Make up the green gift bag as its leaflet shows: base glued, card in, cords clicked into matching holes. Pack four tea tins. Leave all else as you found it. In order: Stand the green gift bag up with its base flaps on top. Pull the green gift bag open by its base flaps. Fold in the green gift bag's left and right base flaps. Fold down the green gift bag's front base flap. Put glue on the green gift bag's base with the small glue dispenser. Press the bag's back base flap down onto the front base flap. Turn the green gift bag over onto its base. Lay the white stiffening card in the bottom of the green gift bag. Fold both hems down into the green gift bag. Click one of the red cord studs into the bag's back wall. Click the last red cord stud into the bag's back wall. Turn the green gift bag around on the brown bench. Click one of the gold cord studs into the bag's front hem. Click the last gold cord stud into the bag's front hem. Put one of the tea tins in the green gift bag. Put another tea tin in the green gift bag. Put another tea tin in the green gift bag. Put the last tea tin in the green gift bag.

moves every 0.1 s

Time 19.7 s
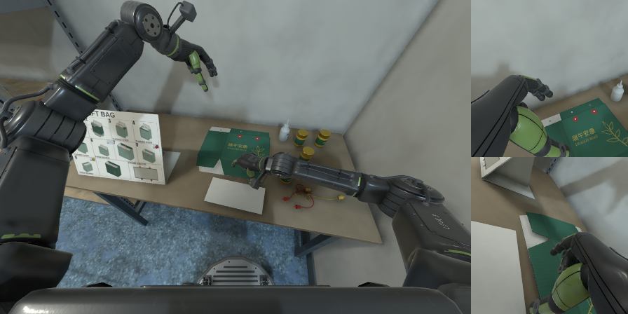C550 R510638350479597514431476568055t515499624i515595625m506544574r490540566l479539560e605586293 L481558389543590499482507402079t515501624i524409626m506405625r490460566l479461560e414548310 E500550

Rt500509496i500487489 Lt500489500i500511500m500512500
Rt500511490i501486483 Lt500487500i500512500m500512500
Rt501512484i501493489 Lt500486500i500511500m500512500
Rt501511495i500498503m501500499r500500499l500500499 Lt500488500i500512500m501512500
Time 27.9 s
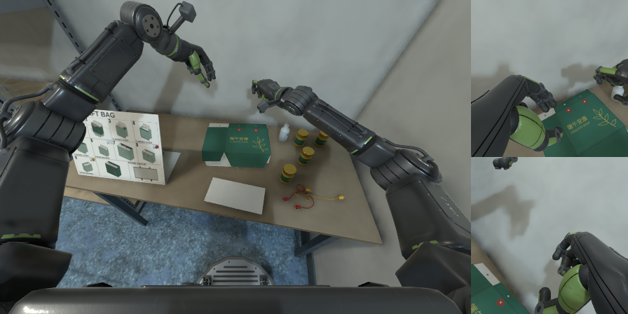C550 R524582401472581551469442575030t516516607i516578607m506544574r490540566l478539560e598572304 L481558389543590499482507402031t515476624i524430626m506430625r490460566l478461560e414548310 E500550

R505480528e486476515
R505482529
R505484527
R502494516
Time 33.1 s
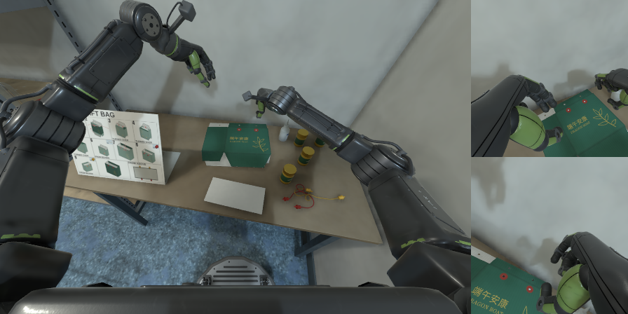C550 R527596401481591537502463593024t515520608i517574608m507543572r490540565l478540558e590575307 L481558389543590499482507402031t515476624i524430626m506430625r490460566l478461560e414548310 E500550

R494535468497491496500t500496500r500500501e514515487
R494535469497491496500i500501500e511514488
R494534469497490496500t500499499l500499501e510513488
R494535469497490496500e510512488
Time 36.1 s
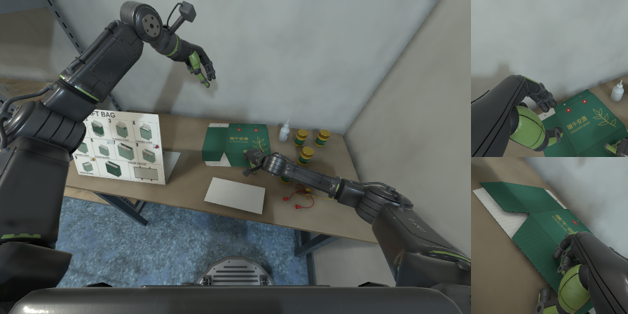C550 R519651370486597520463476590030t515516607i516578608m506544575r490540566l479539559e596595293 L481558390543590499482507402031t515476624i524430626m506430625r490460566l478461560e414548310 E500550

hold
hold
hold
hold
hold
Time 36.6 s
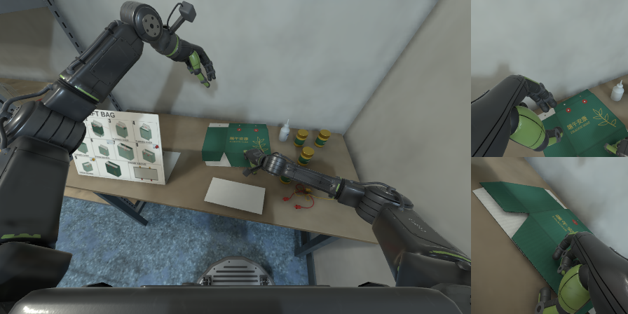C550 R519651369486597520463476590030t515516607i516578608m506544575r490540566l479539559e596595293 L481558389543590499482507402031t515476624i524430626m506430625r490460566l478461560e414548310 E500550

R501499501
R501499504t501499500
R500499506
R500498505501500501500
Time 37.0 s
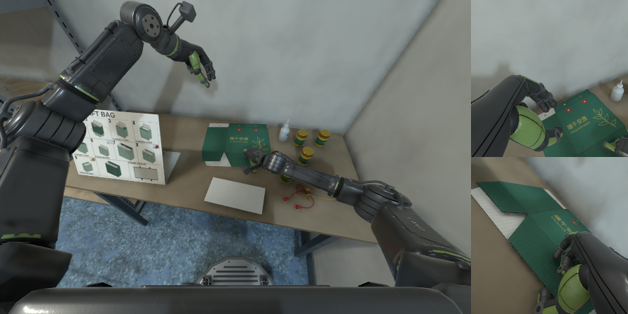C550 R520650372486597520463476590031t516515607i516578608m506544575r490540566l479539559e595595294 L481558389543590499482507402031t515476624i524430626m506430625r490460566l478461560e414548310 E500550

R501498504503500502500
R501497502506500502500
R501496501509500503500
R501495501510500504500t499500500
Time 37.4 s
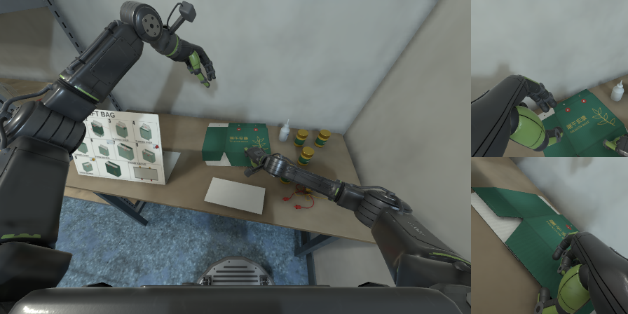C550 R520649373482594530464466587031t516515607i516578608m506544575r490540566l479539559e596597291 L481558389543590499482507402031t515476624i524430626m506430625r490460566l478461560e414548310 E500550

R501495501511500505500
R500495501511500505500
R500495501509500504500
R500494502507500503500
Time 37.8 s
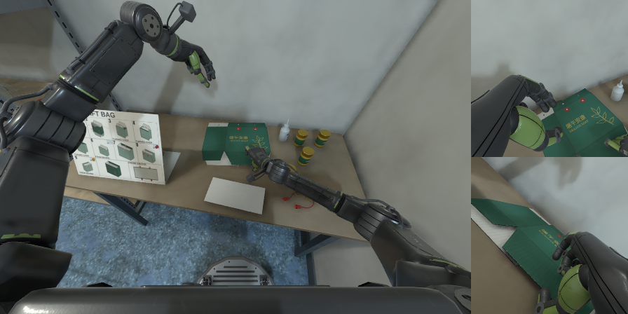C550 R520647374476587542466452581031t516515607i516578608m506544575r490540566l479539559e596604284 L481558389543590499482507402031t515476624i524430626m506430625r490460566l478461560e414548310 E500550

R502492503506501502500t500501500
R504490504505501502500
R504487505504500501500
R503485506t497502499
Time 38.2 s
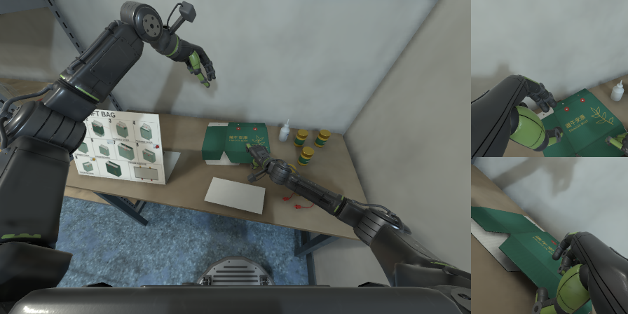C550 R520643376474584548468446578032t519514608i516578608m506544575r490540566l479539559e596606282 L481558390543590499482507402031t515476624i524430626m506430625r490460566l478461560e414548311 E500550

R503482507502500500500t496503499
R503479508t495503499
R503469511502500501500t494503499e507482514
R503460513t494502499
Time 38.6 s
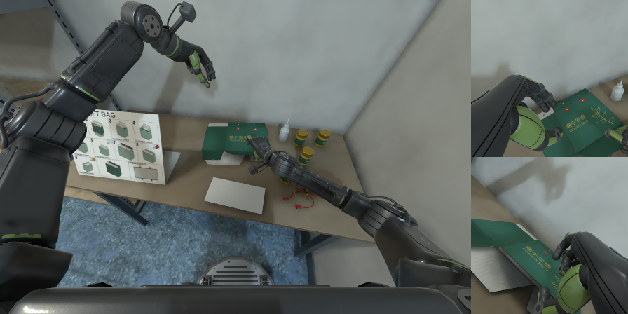C550 R521632380474583550469444577029t516516607i516578608m506544575r490540566l479539559e598601285 L481558390543590499482507402031t515476624i524430626m506430625r490460566l478461560e415548310 E500550

R502458514501500500500
R502461514501500500500
R502462516
R501465517t499499500
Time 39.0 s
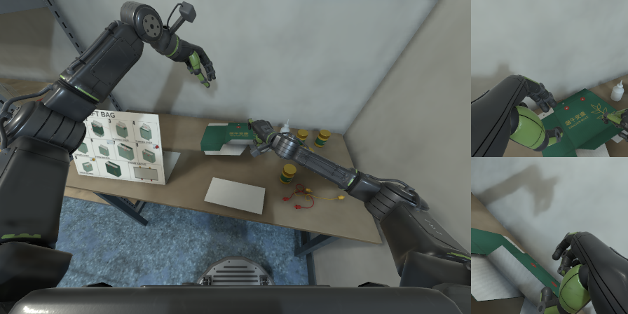C550 R521615386473582551469443576029t513517606i516578608m506544575r490540566l479539559e600591293 L481558389543590499482507402031t515476624i524430626m506430625r490460566l478461560e414548310 E500550

R501466518t500499500
R501468518501500500500
R501469519t502499500e496476516
R501470520t502499500e495474516
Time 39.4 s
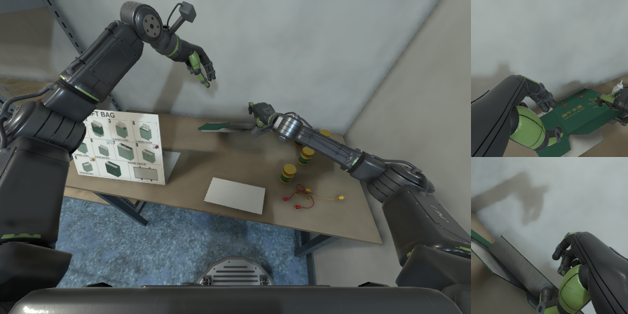C550 R522601395474582551469442576030t514516607i516578608m506544575r490540566l479539559e599581299 L481558389543590499482507402031t515476624i524430626m506430625r490460566l478461560e414548310 E500550

R501471521e493476515
R501473521e491478514
R501474522501500501500e489478514
R501474524e487477514
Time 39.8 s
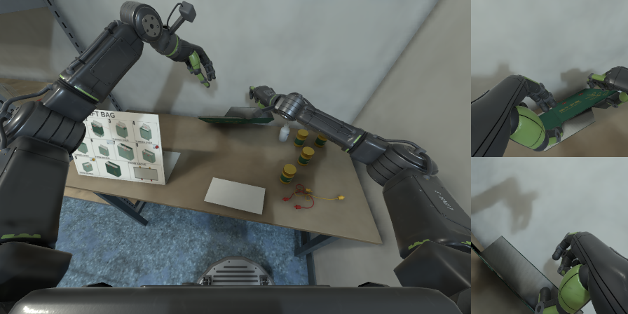C550 R522590405473581552469442575030t515516607i516578608m506544575r490540566l479539559e596571305 L481558389543590499482507402031t515476624i524430626m506430625r490460566l478461560e414548310 E500550

R501476524
R501478525
R501479525
R501481524501500500500
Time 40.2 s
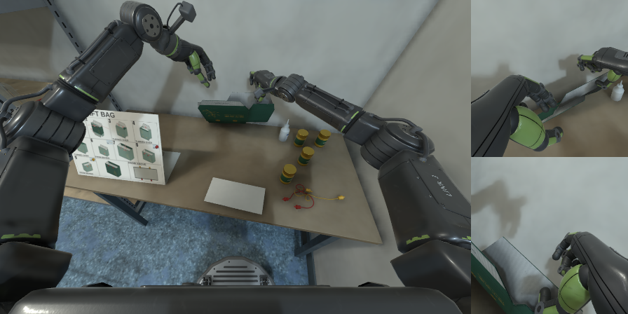C550 R523581417473581552469442575030t515516607i516578608m506544575r490540566l479539559e589561311 L481558389543590499482507402031t515476624i524430626m506430625r490460566l478461560e414548310 E500550

R500491514
R498502504
R499507501
R500506501
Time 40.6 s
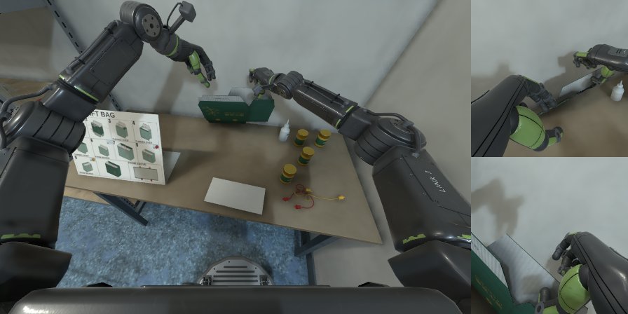C550 R522581420473581552469441575030t515516607i516578608m506544575r490540566l479539559e585559313 L481558389543590499482507402031t515476624i524430626m506430625r490460566l478461560e414548310 E500550

R500505501
R500504501
R500502500
hold
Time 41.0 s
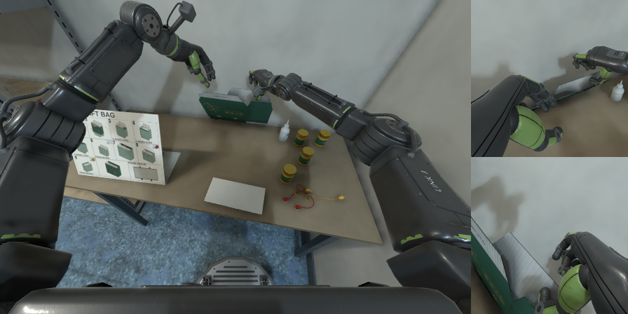C550 R522583421473581552469441575030t516516607i516578608m506544575r490540566l479539559e584560313 L481558389543590499482507402031t515476624i524430626m506430625r490460566l478461560e414548310 E500550

hold
hold
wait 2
R500499497
hold
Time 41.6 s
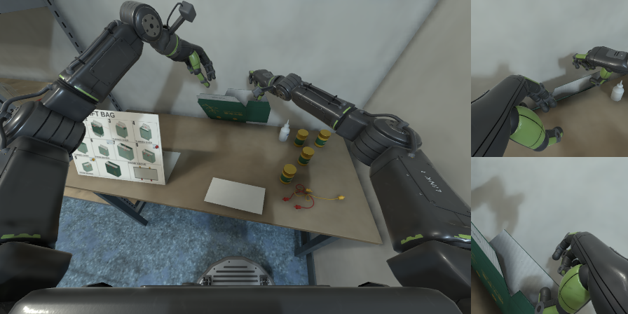C550 R522583421473581552469441575030t516516607i516578608m506544575r490540566l479539559e584560313 L481558389543590499482507402031t515476624i524430626m506430625r490460566l478461560e414548310 E500550

hold
hold
R500499497499502501500t501505499i500495500
R501500497498504502500
R501500497498505502500i500495500
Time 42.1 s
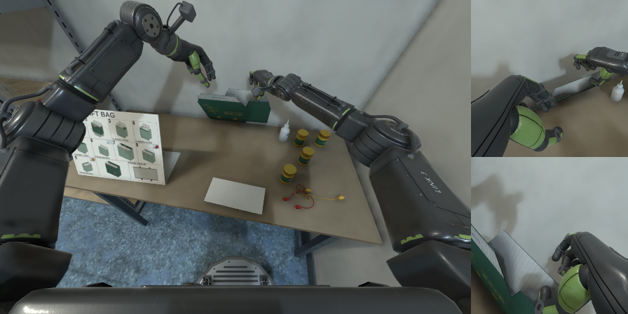C550 R523584421473581552473442577025t516519606i516574608m506544575r490540566l479539559e584561313 L481558389543590499482507402031t515476624i524430626m506430625r490460566l478461560e414548310 E500550

R501500496499505502500t501504500i501495500
R501501496499505503500i500495500
R502501496498506503500i500495500
R501501496498506502500i501495500
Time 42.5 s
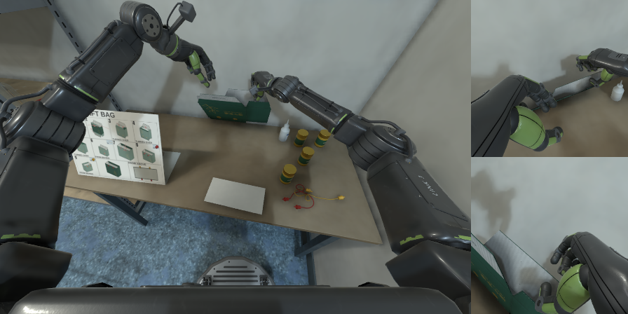C550 R523584420474581552481443580019t517523606i517569608m506544575r490540566l479539559e584564312 L481558389543590499482507402031t515476624i524430626m506430625r490460566l478461560e414548310 E500550

R501500496499505502500t500503500i501495500
R501500497499505502500t500504500i501495500
R502500497498505503500t500504500i500495500
R501500496498505503500t500504500i500495500
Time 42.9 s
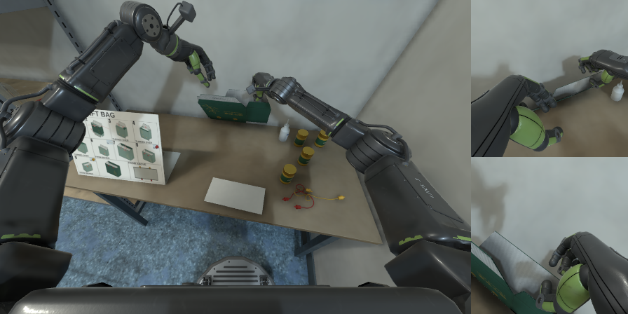C550 R524585419475582552490445583012t517526606i518563608m506544575r490540566l479539559e584567312 L481558389543590499482507402031t515476624i524430626m506430625r490460566l478461560e414548310 E500550

R502500496498505502500t500504500i500495500
R502501496498505502500i501495500
R501501497499505502500t501504500i501495500
R501500497499506503500t501504500i501495500
